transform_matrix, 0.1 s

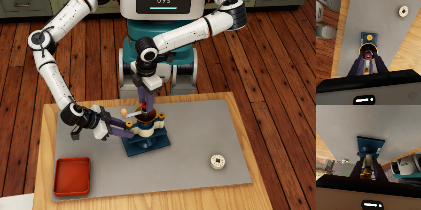R 465 -136 106, -23 71 -66, -95 -30 0, 36. L 444 -70 236, 0 0 -100, 85 52 0, 41. Base. Camera 1342 -95 1254, -66 5 -75, 4 100 3
right matrix: 0.195 -0.954 -0.228 0.465 -0.632 -0.300 0.714 -0.136 -0.750 0.005 -0.662 0.106; gripper: 0.036
left matrix: -0.520 0.854 -0.002 0.444 0.854 0.520 0.000 -0.070 0.001 -0.002 -1.000 0.236; gripper: 0.041
base: 0.000 0.000 0.000

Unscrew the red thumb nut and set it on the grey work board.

right matrix: 0.196 -0.954 -0.226 0.464 -0.632 -0.299 0.715 -0.134 -0.750 0.003 -0.662 0.105; gripper: 0.000
left matrix: -0.522 0.853 -0.002 0.444 0.853 0.522 0.000 -0.070 0.001 -0.001 -1.000 0.236; gripper: 0.001
